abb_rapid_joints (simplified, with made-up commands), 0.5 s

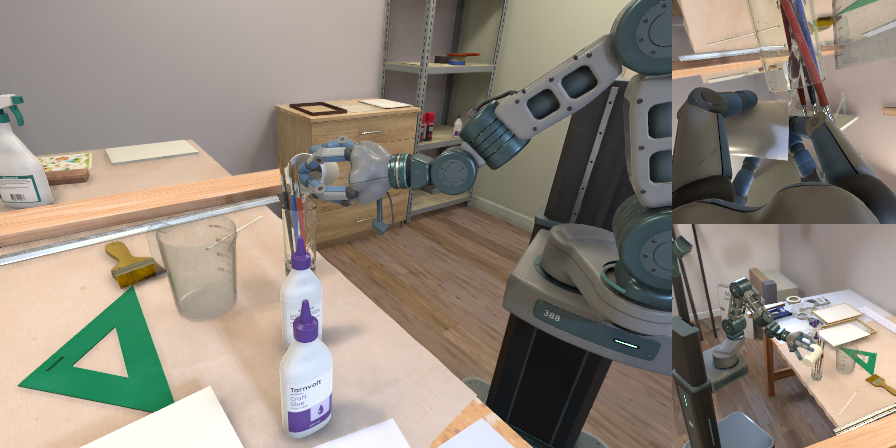R joints -29 110 11 131 -8 -42 -38, 329 -448 205, 26 -95 -17, 54 0 84, 47, tips 0 -57 157, 9 0 158, 0 10 158, -57 0 157. Torso joints 562. Camera 853 8 441, -72 -54 -44, -61 79 2
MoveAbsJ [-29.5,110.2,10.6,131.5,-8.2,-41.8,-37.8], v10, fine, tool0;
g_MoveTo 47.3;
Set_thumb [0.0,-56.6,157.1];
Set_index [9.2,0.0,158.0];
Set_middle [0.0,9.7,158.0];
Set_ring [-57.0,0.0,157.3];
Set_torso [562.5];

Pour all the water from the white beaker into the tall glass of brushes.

MoveAbsJ [-29.7,107.1,10.4,131.3,-2.2,-41.8,-39.8], v30, fine, tool0;
g_MoveTo 32.4;
Set_thumb [0.0,-48.4,156.4];
Set_index [-4.4,0.0,149.8];
Set_middle [0.0,-4.0,149.8];
Set_ring [-44.1,0.0,155.7];
